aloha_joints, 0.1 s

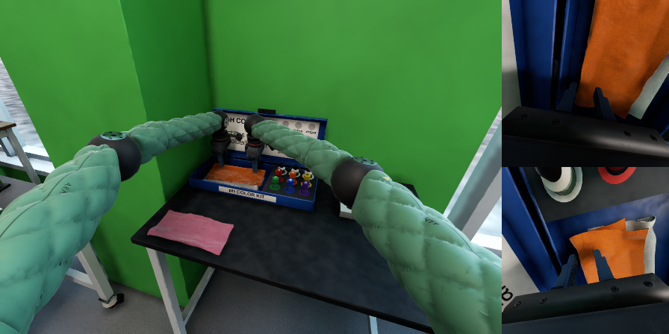R joints 83 0 -83 35 -105 84 -40, 1073 52 853, 11 -3 -99, -96 24 -11, 32. L joints 90 16 -103 38 99 -75 -83, 1113 210 854, 11 -3 -99, -96 24 -11, 32. Torso joints 603. Base. Camera 161 9 1386, 86 6 -50, 8 -100 0
[1.567, 0.283, -1.798, 0.666, 1.727, -1.301, -1.444, 0.29, 1.456, -0.005, -1.455, 0.618, -1.826, 1.460, -0.704, 0.29, 0.603, 0.000, 0.000, 0.000]

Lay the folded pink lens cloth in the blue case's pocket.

[1.612, 0.338, -1.784, 0.774, 1.710, -1.308, -1.391, 0.29, 1.490, 0.038, -1.457, 0.723, -1.829, 1.491, -0.645, 0.29, 0.603, 0.000, 0.000, 0.000]
